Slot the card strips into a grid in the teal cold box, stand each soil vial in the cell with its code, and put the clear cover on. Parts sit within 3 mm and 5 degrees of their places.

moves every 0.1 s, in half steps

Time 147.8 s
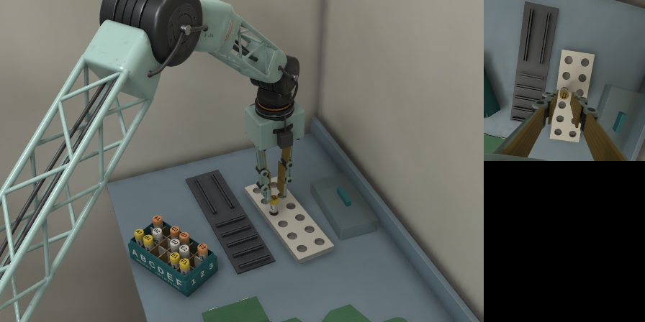C539 R513770550500600500590500545032e463613470

hold
hold
R500516500
R500532500
R500536500
R500524500
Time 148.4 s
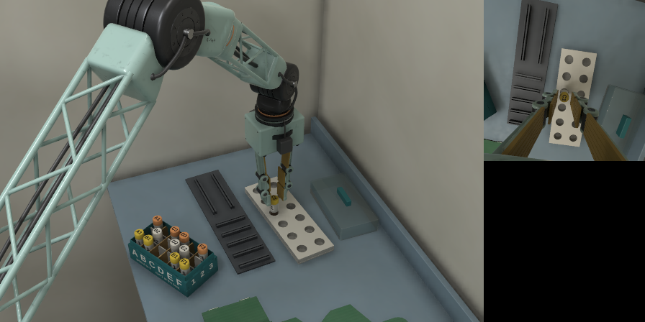C539 R513775550500600500590500545032e464616471

R500510500
hold
hold
R500500500500500500487
hold
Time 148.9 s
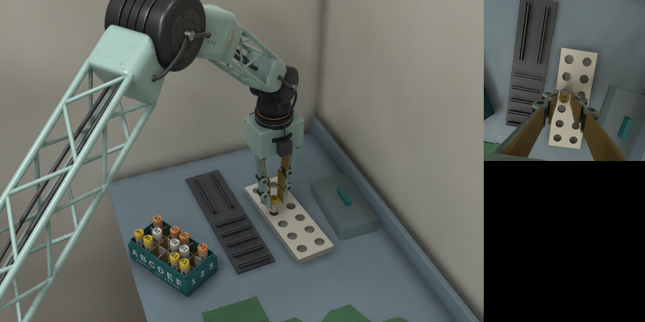C539 R513776550500600500590500545032e464617472

hold
hold
R500496500
R500476500500500500496
R500450500
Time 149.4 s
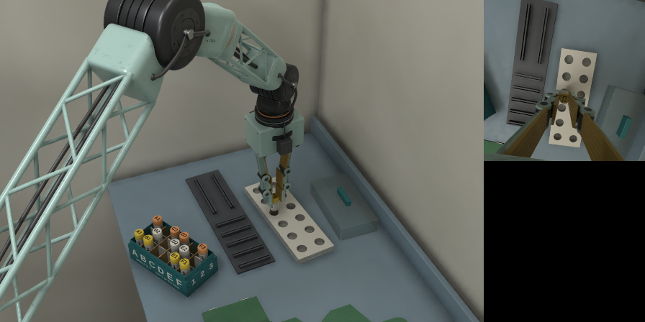C539 R513773550500600500589500545022e464616471

R500418500
R497402498
R478402486499498502500
R456420472499494502500
R431454459499488502500
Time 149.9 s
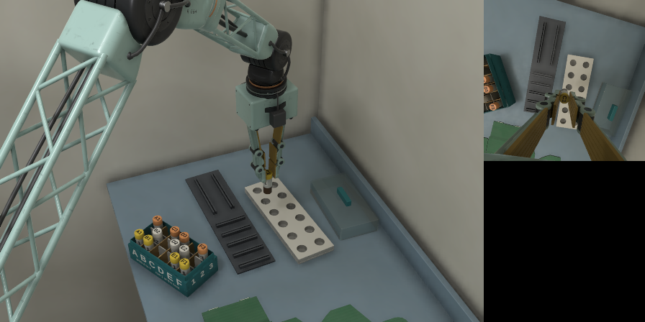C539 R507751546501600501588499547022e458601463

R414482449497484500500
R407502444496484502500
R404502441496484502500
R407502441498484503500
R405502440498484503500
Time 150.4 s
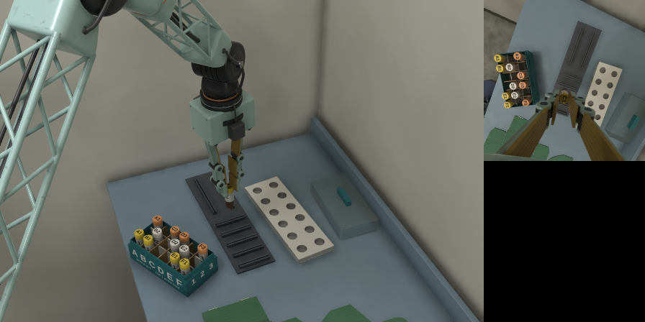C539 R482751531502600502580498559022e444585455

R406502443498484503500
R406502443495484504500
R406502443495484504500
R406502443498484503500
R407502441498484503500
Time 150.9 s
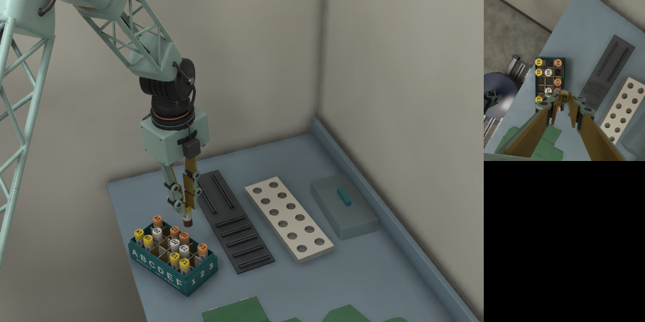C539 R458751516502600502571498570022e431575448

R412502445498484503500
R423506453495486504500
R440508463495490504500
R465514479498494503500
R486518492
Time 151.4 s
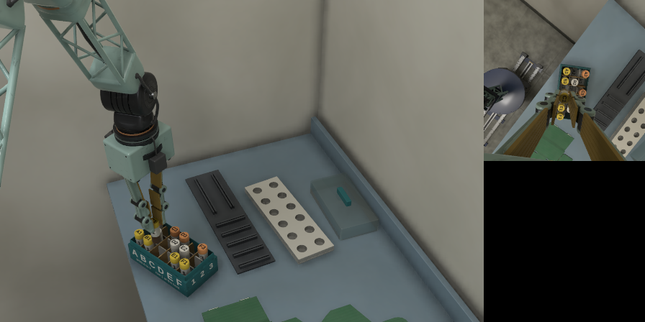C539 R443753506501600501564499577022e422569445

hold
hold
hold
hold
R500520500
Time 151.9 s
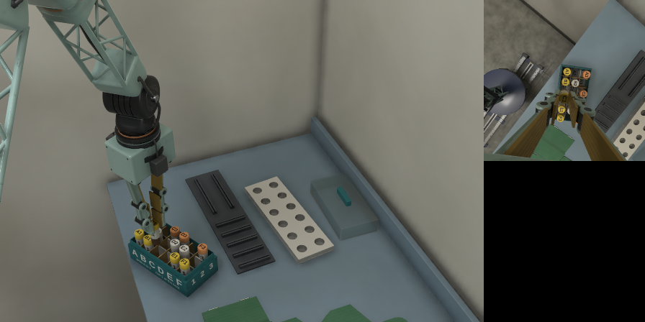C539 R443754506500600500564500577022e422570446

R500538500
R500552500
R500550500
R498550499
R500548500
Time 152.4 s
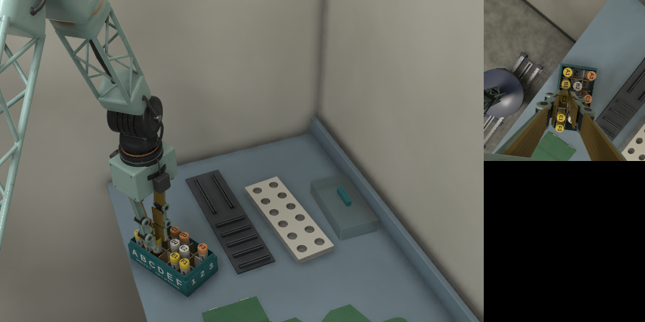C539 R443767506500600500564500577022e425577454

R500536500500500500500
R500522500
R498510499
hold
hold
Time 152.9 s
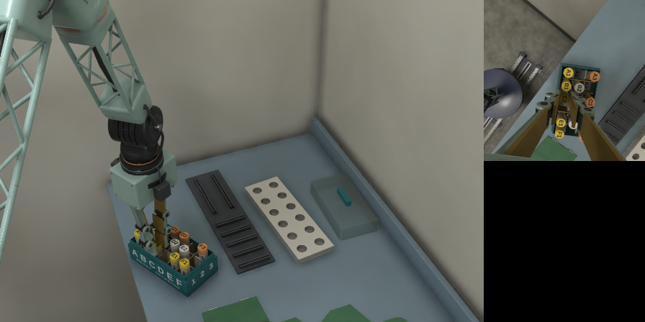C539 R442771506500600500564500577022e426581457

R500500500500500500510
hold
hold
hold
R502496501
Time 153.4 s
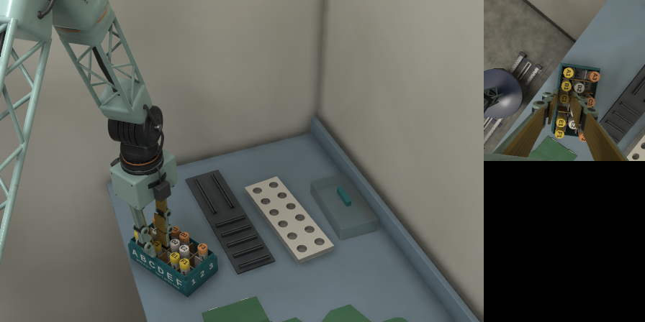C539 R442771506500600500564500577032e426581457

R502476501
R508454503
R538454516500506500500
R575470530499510502500
R601492542499514502500
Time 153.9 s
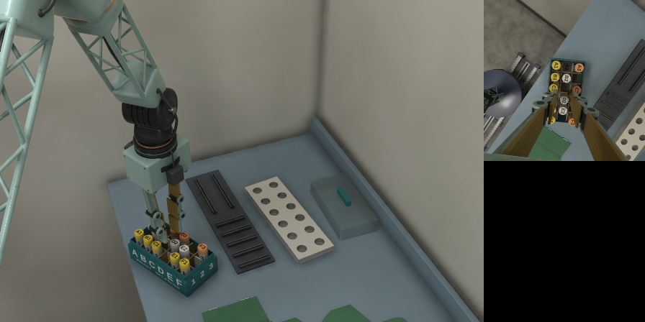C539 R453763511500600500568500574032e429577453

R605500543500514500500
R607506544501514498500
R607506544500514497500
R608506545500514497500
R607506544502514497500
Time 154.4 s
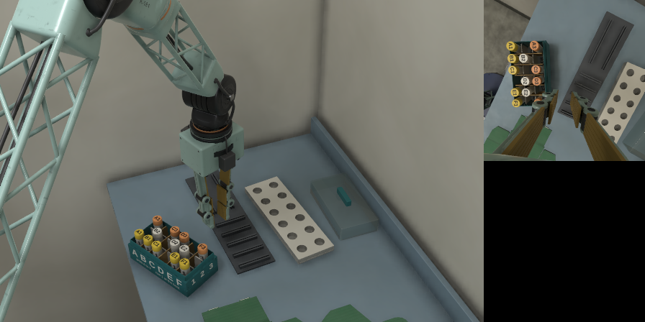C539 R480764522498600499576502565032e445587457

R607506544502516497500
R607506544502516497500
R607506544504514495500
R607506544504514495500
R607504544504514495500
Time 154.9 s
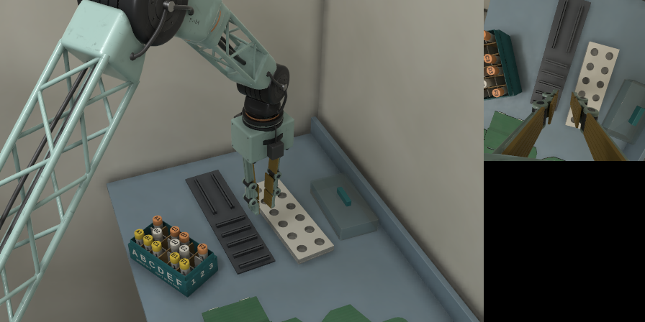C539 R507765534498600499584502554032e460599460

R608506545501514496500
R607506544501514496500
R607508544504516495500
R607508544504516495500
R607506544504514495500
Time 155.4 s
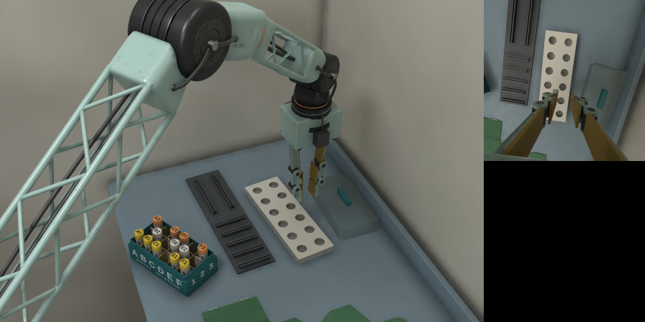C539 R535765545498600499591502542032e474617465

R606508546502514497500
R602510543502514497500
R589516538504512495500
R570522530504510495500
R539524519
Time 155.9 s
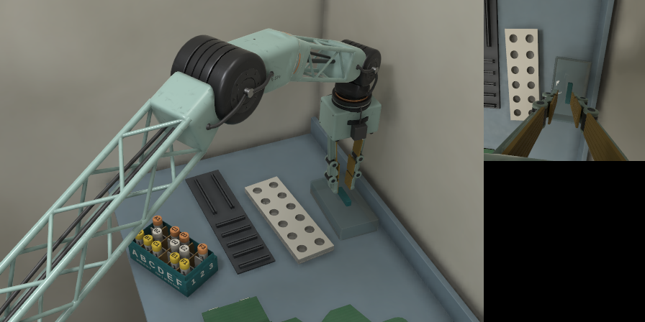C539 R557768554498600499595502532032e487640470

R517526510
hold
R500506500
hold
R500500500
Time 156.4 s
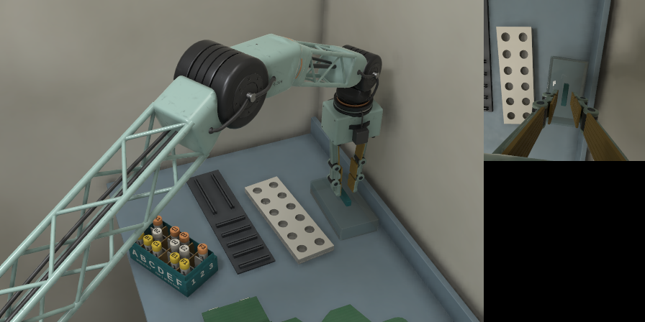C539 R558772554500600500595500532032e488643470

R500502500
R502518501
R502534501
R502538501
R501526498
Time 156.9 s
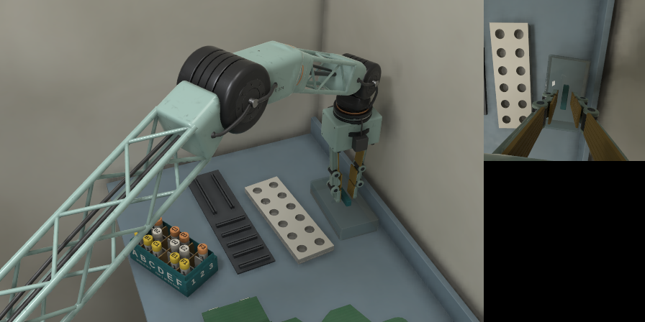C539 R558777555500600500595500532032e489646471

R500512500
R500504500
hold
hold
R500500500500500500476
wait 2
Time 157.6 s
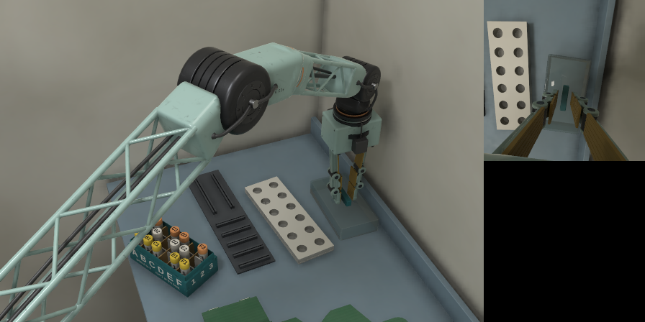C539 R558778555500600500595500532032e489646471

hold
hold
hold
R500496500
R500476500500500500495
